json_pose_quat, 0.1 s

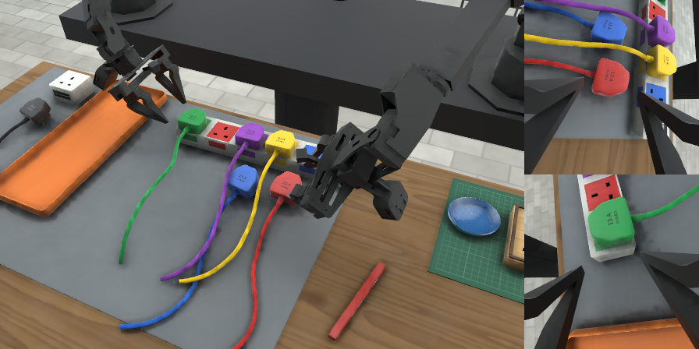R 374 -145 815, -2 60 -80, 100 3 0, 66. L 470 169 827, -24 -62 -75, -96 6 26, 63. Camera 997 360 1384, -64 -32 -70, -43 90 -2
{"right": {"position": [0.374, -0.145, 0.815], "rotation": [0.227, -0.660, -0.682, -0.217], "gripper": 0.066}, "left": {"position": [0.470, 0.169, 0.827], "rotation": [0.325, 0.671, -0.651, 0.139], "gripper": 0.063}}

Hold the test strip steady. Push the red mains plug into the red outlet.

{"right": {"rotation": [0.227, -0.660, -0.683, -0.217]}}
